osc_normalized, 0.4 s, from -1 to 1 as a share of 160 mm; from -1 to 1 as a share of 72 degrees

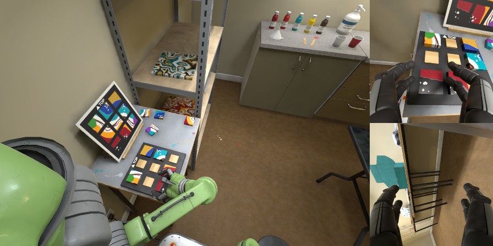R -14 -262 740, -90 -26 -36, 35 10 -93, 126, tips 18 -74 147, 18 74 147, -18 74 147, -18 -74 147. L 307 217 909, 4 75 -66, 99 7 15, 65, tips 18 41 146, 18 -40 147, -18 -43 146, -18 40 147. Base. Head 20 51. Camera 102 26 1655, 59 22 -78, 35 -94 0

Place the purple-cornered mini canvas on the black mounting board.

[0.000, 0.000, 0.000, 0.000, 0.000, 0.000, -1.00, 0.000, 0.000, 0.000, 0.000, 0.000, 0.000, 0.000, 0.000, 0.000, 0.000, 0.000, 0.000, 0.267, 0.191, 0.146, 0.009, 0.021, -0.059, -0.04, 0.000, 0.000, 0.000, 0.000, 0.000, 0.000, 0.000, 0.008, 0.000, 0.000, 0.000, 0.000, 0.000, 0.000, 0.000, 0.000, 0.000]
